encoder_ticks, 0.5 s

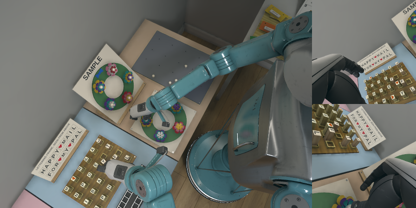R joints 38 6 -55 81 7 -68 41, 507 7 58, 0 1 -100, 97 26 0, 15, tips 15 26 125, 15 68 125, 7 43 74. L joints 64 57 -51 124 52 -90 55, 473 250 303, 0 0 -100, -100 0 0, 96, tips 15 12 123, 21 -106 124, 4 -106 125. Torso joints 391. Base. Camera 344 286 1092, 11 -33 -94, -97 -25 -2
2480,2115,1426,2971,2133,1278,2511,15,15,26,125,15,68,125,7,43,74,2775,2691,1469,3456,2639,1029,2674,96,15,12,123,21,-106,124,4,-106,125,391,0,0,2048

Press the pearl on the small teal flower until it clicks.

2472,2114,1424,2954,2127,1299,2513,15,15,26,125,15,68,125,7,44,74,2775,2690,1469,3453,2638,1030,2673,96,15,12,123,21,-106,124,4,-106,125,390,0,0,2048
